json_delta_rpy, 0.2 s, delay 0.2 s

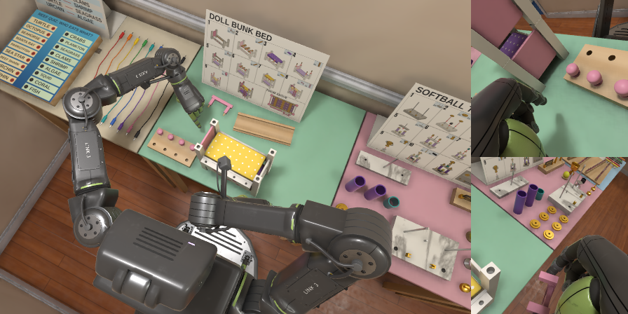R 256 -97 1017, 22 11 -97, 25 -97 -5, 32, tips 14 13 125, 15 76 125, 6 44 67, -10 42 60, -21 40 54. L 492 242 829, 0 0 -100, 50 87 0, 70, tips 15 11 123, 15 -103 125, 6 -43 74, -10 -40 66, -21 -39 59. Base. Camera 119 -118 1829, 28 14 -95, 42 -91 -1

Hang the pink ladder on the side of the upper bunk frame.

{"right": {"position": {"x": 2.7, "y": 21.9, "z": -16.5}, "rotation": {"roll": -1.1, "pitch": -0.5, "yaw": -4.7}, "grip": 0.18}, "left": {"grip": 0.73}}
